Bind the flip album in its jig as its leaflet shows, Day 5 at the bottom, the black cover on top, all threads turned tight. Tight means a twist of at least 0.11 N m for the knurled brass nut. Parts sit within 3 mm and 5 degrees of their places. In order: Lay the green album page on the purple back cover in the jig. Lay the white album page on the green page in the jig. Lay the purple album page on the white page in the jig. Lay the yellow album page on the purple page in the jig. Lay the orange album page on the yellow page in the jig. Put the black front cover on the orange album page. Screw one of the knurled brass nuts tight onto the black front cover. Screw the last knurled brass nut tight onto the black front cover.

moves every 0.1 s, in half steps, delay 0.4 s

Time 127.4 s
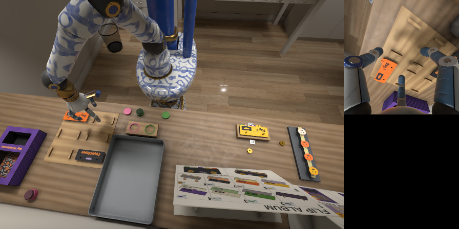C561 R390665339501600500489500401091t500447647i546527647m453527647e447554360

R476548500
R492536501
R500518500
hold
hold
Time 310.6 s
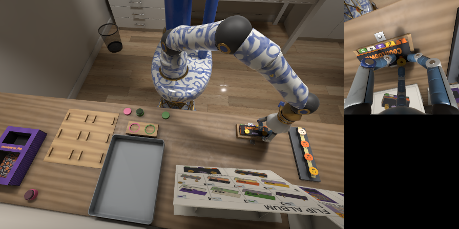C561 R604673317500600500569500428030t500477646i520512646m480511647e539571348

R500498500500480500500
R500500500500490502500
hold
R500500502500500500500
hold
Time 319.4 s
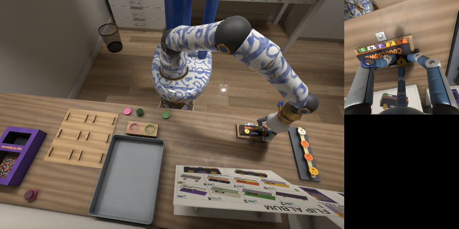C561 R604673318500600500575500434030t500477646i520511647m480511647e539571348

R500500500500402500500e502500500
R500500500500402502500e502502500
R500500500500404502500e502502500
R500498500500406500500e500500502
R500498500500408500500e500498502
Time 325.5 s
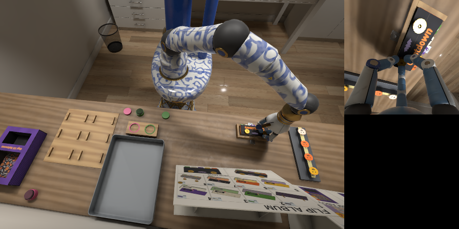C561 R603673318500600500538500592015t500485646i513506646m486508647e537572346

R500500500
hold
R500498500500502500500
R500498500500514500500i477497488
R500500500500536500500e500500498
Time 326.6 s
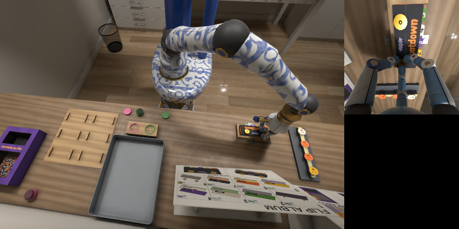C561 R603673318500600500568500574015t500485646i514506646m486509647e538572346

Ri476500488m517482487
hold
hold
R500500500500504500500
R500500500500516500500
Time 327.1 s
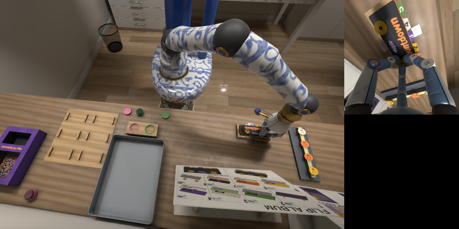C561 R603673318500600500590500544015t500485646i514505646m486509647e538572347

R500500500500538500500t500513493i476501489m517482487e500500500
R500500498500554500500
R500500498500554500500e500500502
R502500500500538500500
R500500500500518500500
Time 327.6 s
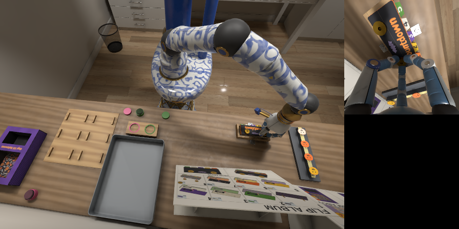C561 R603673318500600500592500540014t500485646i513506646m486509647e538572347

Rm516480487
Rt500515493i485491491
Rt500516492i500488498
R498500500t500515492i498483494m514483488
Ri498484495
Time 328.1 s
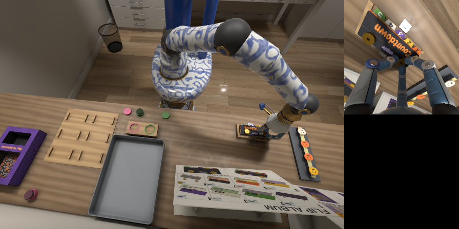C561 R604673318500600500600500506015t500484646i508513646m488509646e538572347

R498500502500500500500
Rt500516492m511498495
Rm510500497
Ri499485496m511501497
hold
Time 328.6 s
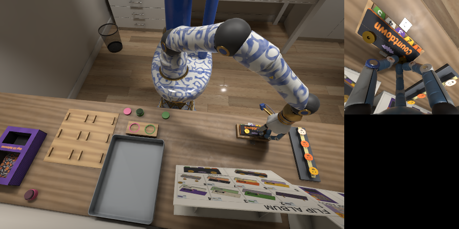C561 R604673317500600500600500505010t500484646i496512640m489498643e538572347

Ri498483494m511501496
hold
Ri498482493m511502496
Rt500512494i497487495m507500497
Rt500505498i499495498m503501499
Rt500499500i501500500m499500500
Rt500499500i502501501
Rt500498500i503501501m499501500
Rt500498499i504502501m499502500
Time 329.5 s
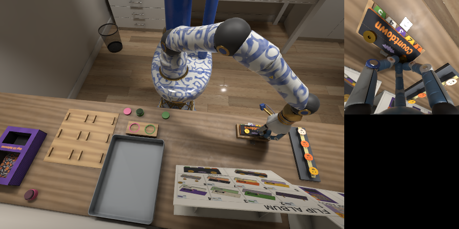C561 R604673317500600500600500505010t500485646i496512640m490498643e538571347

Rt500495499i509503502m496505500
Rt500489500i521508505m488512502
Rt500491501i529505506m487516503
Rt500495501i526502505m490514503
Ri511497502m497506501
Ri501497501m501501501
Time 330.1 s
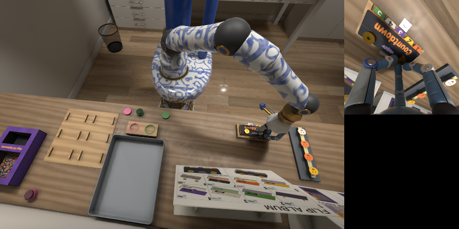C561 R604673318500600500600500505017t500479646i500514640m485500643e538572347

Ri497497500
hold
Ri499499500
hold
hold
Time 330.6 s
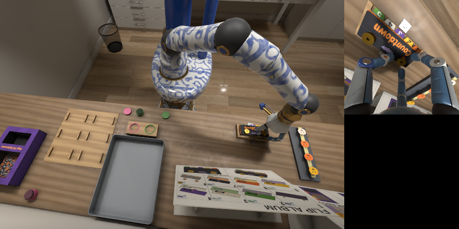C561 R604673318500600500600500505041t500472647i525515646m475514646e538572347

hold
hold
hold
R500498500
R500496500
R500494500
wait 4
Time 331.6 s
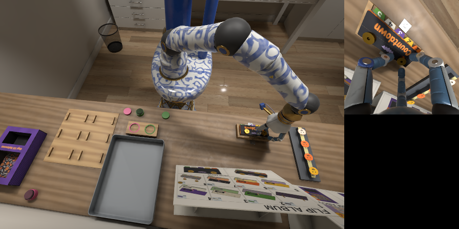C561 R604673318500600500600500505039t500472647i524514646m476513647e538571347

hold
Rt500505500i496497500m504498500
Rt500506498i493496498m508496497
Rt500501500i499499500m502499500
Rt500503499i496498499m504498499
Rt500511496i487493494m513493494
R498498500t500501500i499499500m501499500
Ri504502502m496502502
Rt500494503i508504504m491505504
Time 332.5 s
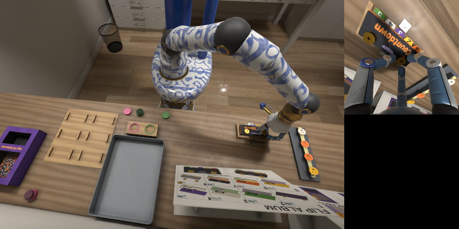C561 R604672318500600500600500505030t500476646i520511646m481511646e538571347

Rm495503502
Ri501501501
hold
R500500500500498500500
R500500500500492500500
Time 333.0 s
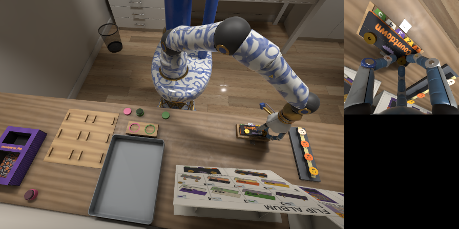C561 R603672318500600500600500505029t500477646i520511646m481511646e538571347

R500500500500478500500
R500500500500460500500e498500498
R500500500500444500500
R500498500500432500500e500498502
R498498500500422500500e502498504
R500498502500416500500e502498504
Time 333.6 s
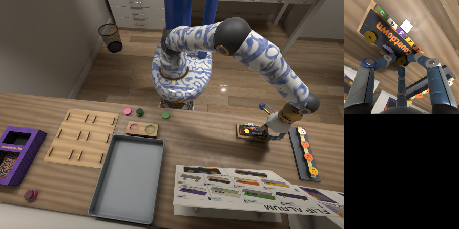C561 R604672318500600500599500517030t500477647i520512647m480512647e538571347

R500500500500414500500e502500500
R500500498500418500500e502500500
R500500500500426502500e502502500
R500500500500436502500e502500502
R500500500500450500500
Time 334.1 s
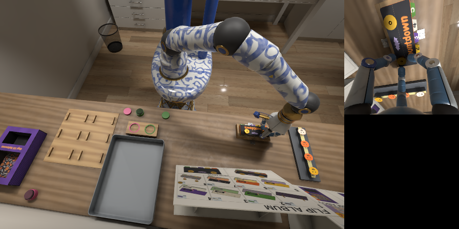C561 R604672318500600500567500574030t500477647i520512647m480512647e538571347

R500498500500468500500
R498500500500484500500
hold
hold
Rt500501500i499499500m501500500
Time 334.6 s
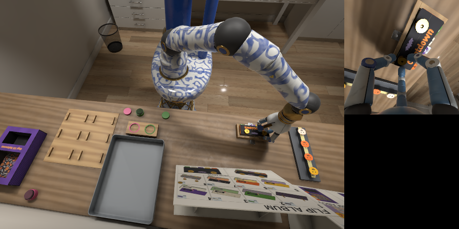C561 R604672318500600500518500598030t500477647i520512647m480512647e538571347

Rt500505500i495497500m505497500
R498502502t500505500
Rt500505500i495497500m505497500
R498500500t500505500i495497500m505497500
Rt500505500i495497500m501499500
Rt500501499i498499499m502499499
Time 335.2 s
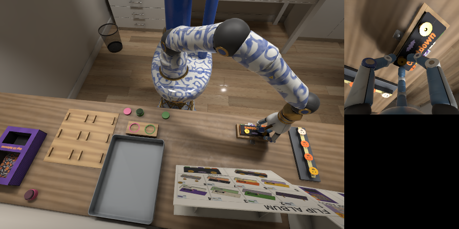C561 R603672318500600500511500599028t500478647i519511647m481511647e538571347

Rt500506497i492495495m509494495
R500502500t500511494i486491491m516491491
hold
Rt500511495
hold
hold
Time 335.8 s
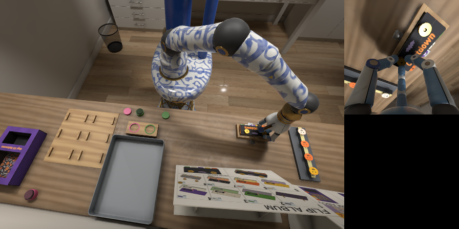C561 R603673318500600500512500599017t500483647i513508647m485509647e537571347

R498500500500504500500
R498500500500516500500
R498500500500536500500
R500500500500554500500e498500500
R500500500500558500500
R500500500500546500500t500511495i484495492m514489492e496502496
R500498500500524500500i484497493m512488493
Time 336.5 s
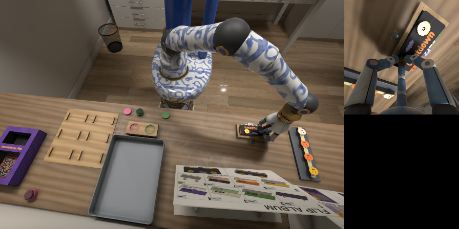C561 R603673318500600500519500598016t500484646i513507647m486509646e538571347

Rt500510495i484499493m511487493
Ri483499492m512486492
Rt500512494i481498491m513484490
Rt500513493i479497489m515483489
R500500500500506500500t500514493i478497489m516482488
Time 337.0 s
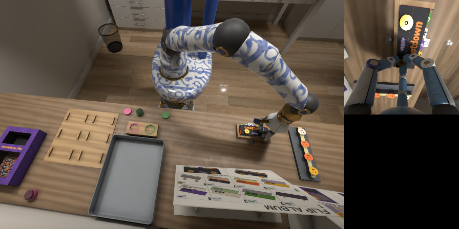C561 R603673318500600500553500585015t500485646i514504646m487511646e538572347

R500500500500522500500i478498489
R500498500500540500500m515481488e498500502
R500498500500546500500
R500500500500536500500i477500489m514479488
Ri477502489m513478488
hold
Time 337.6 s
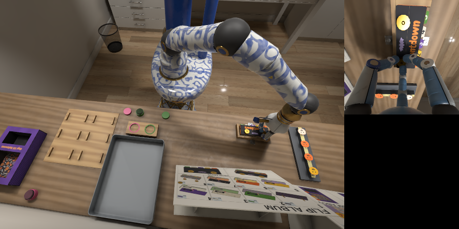C561 R603673318500600500565500576014t500485646i513504646m488512646e538571347

Ri477504490m512476488
hold
Rt500510495i483503493m509482492
Rt500503498i495501498m503495498
Rt500499500i501500500m500501500
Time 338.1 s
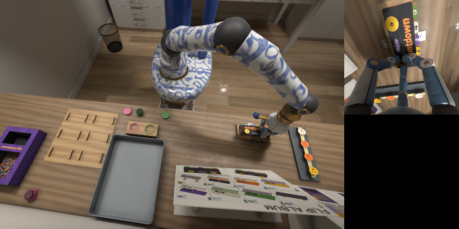C561 R603673318500600500576500565014t500485646i513503646m488512646e538571347

Rt500499500i501501500m499501500
Rt500498500i501502500m498501500
Rt500498500i501502500m498500500
Rt500493500i506506500m494501500
Rt500488500i511511500m489503500
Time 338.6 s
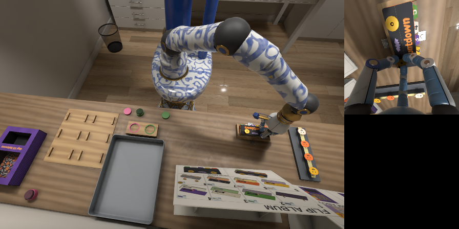C561 R603673318500600500576500565017t500484646i515502646m487514647e538571347

Rt500484500i514512500m485505500
Rt500485500i513511500m485505500
hold
hold
Rm498500500
hold
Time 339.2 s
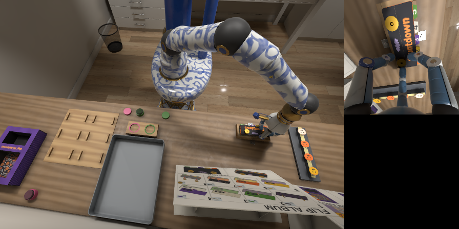C561 R603673318500600500576500565040t500471646i525512646m477516647e538571347

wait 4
R500498500
hold
R500494500
R500480500
R500462500498500498500
R502438498493500493500
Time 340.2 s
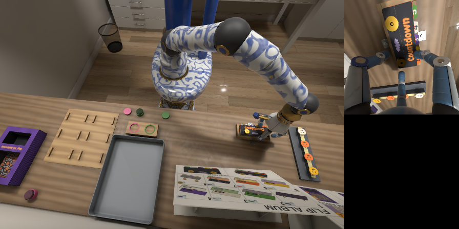C561 R603673318500600500576500565060t500462646i533519646m467519647e538571347

R506422495488502485500e466452520
R513422489479500474500
R516432484470500465500
R519442486468500461500
R517450486468500463500
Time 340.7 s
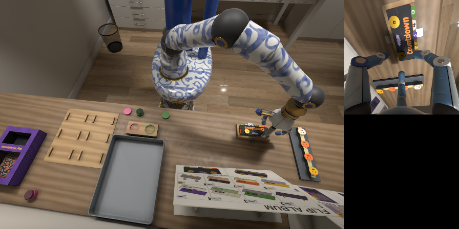C561 R604663317503600497576499565060t500462646i533519646m467519647e536567350

R515460488473500469500
R513468491479500474500
R507478493486500481500
R504484496491500489500
hold
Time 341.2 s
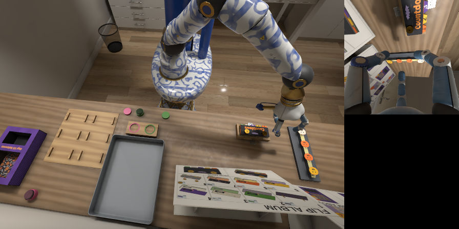C561 R609646313535589470575492566061t500462646i533519646m467519647e524550362

R502498500498500498500
hold
hold
hold
hold
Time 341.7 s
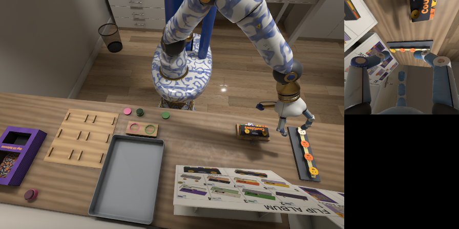C561 R611642312543583464574490566061t500462646i533519646m467519647e523547366

hold
hold
hold
hold
hold
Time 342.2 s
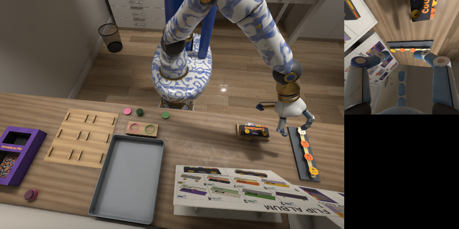C561 R611643311544582464574490567061t500462646i533519646m467519647e523547367

hold
hold
hold
hold
hold
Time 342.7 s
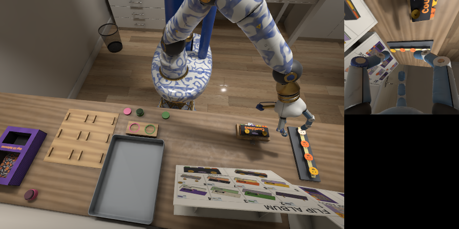C561 R611643311544582464574490567061t500462646i533519646m467519647e523547367

done
